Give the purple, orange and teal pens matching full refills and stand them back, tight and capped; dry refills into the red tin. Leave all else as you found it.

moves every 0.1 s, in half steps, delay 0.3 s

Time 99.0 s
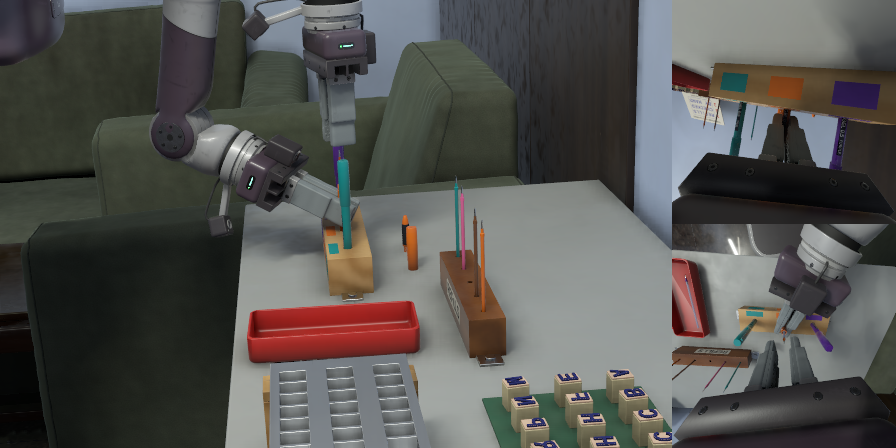C517 R494576575500600500470500595020e463459554 L498597574587542473529500596009e450504588

R498516500
R498522500
R498528500
R498528500
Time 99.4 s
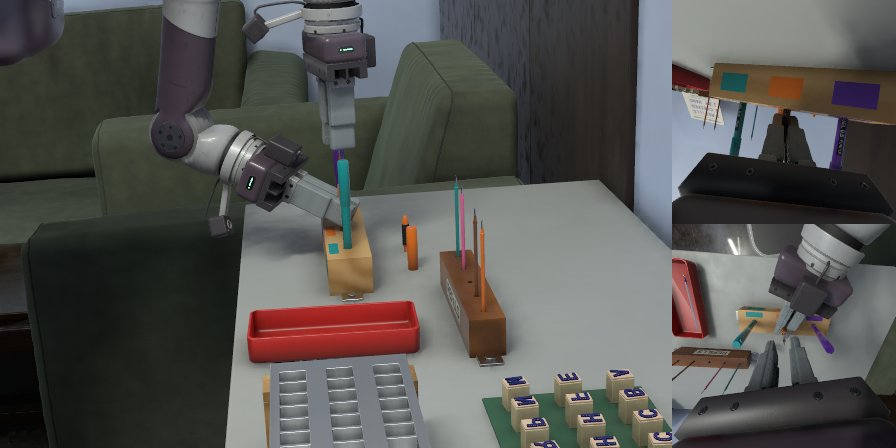C517 R494578575500600500470500595020e464461554 L498597574587542473529500596009e450504588

R498520500
R498512500
R498506500
hold
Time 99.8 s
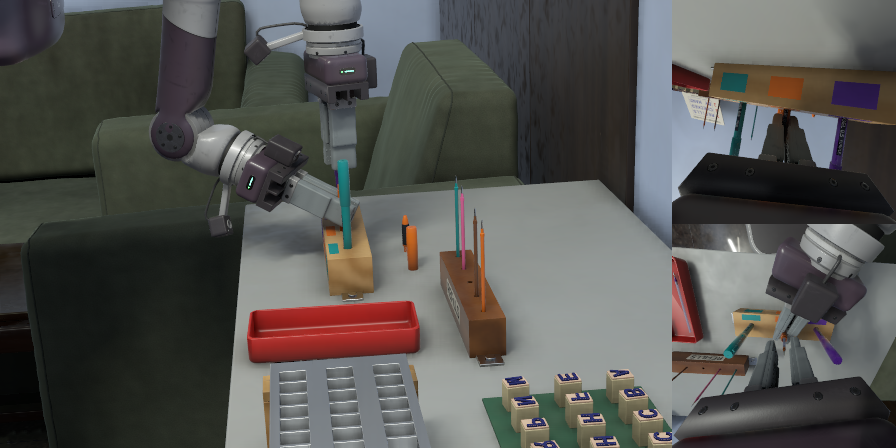C517 R494584575500600500470500595020e465466555 L498597574587542473529500596009e450504588

hold
R498498500500500500480
hold
hold
hold
